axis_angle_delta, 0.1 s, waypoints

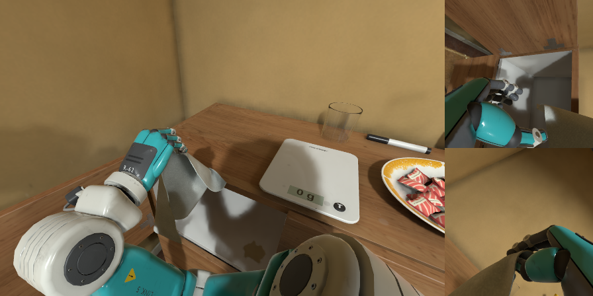R 309 -249 921, 16 -87 -47, 8 -47 88, 0, tips 9 31 80, 13 35 82, 2 35 82, -8 30 80, -18 32 72. L 342 -131 748, -11 -95 30, -61 30 74, 47, tips 10 -3 82, 14 -60 83, 3 -59 83, -8 -60 80, -19 -61 71. Head -60 33. Camera 119 -77 1079, 42 -73 -55, -87 -50 0

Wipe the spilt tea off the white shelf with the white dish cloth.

right position: 0.0 0.0 0.0; thumb: 0.3 1.1 -0.5; index: 0.0 -0.9 -0.4; middle: 0.1 -0.4 -0.1; ring: 0.0 0.1 0.0; little: 0.0 0.0 0.0
left position: -0.8 -0.6 -0.4; rotation: -0.20 0.88 -0.43 13.4; gripper: 4.0; thumb: 0.0 -0.3 0.0; index: 0.0 0.3 0.0; middle: 0.0 0.0 0.0; ring: 0.0 0.0 0.0; little: 0.0 0.1 0.1
head: 0.2 0.6
